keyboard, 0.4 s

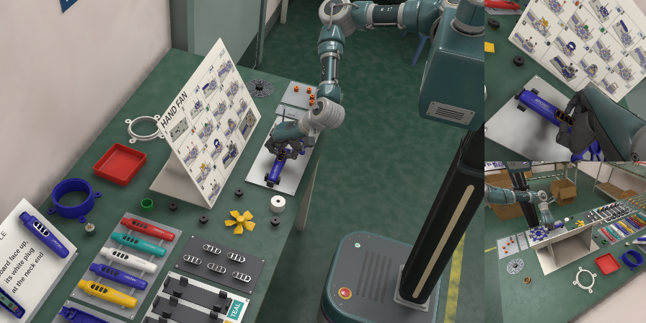R 177 1180 1168, 0 100 0, -94 0 34, 7, tips 17 30 106, 18 62 108, 7 44 74, -10 41 66, -21 39 60. Base. Camera 1963, 4 72 69, 100 -5 0

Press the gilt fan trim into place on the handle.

> r2 s1 x6 thumb 0 2 -1 index 0 -2 0 middle 0 0 -4 ring 0 0 -5 little 0 -1 -4
